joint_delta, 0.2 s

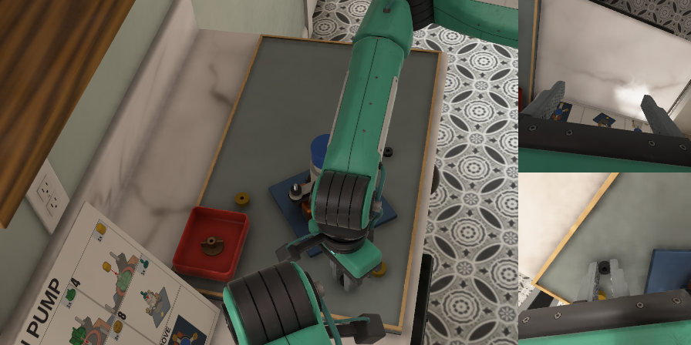R joints 87 29 -100 108 -96 80 37, 518 -69 27, -1 0 -100, 68 -73 -1, 16. L joints 91 41 -77 103 -86 103 -117, 574 185 210, 0 0 -100, 0 100 0, 110. Torso joints 690. Base. Camera 495 464 980, 15 -60 -78, -99 -11 -10

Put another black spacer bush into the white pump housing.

R508504506507508507500484 B500500500
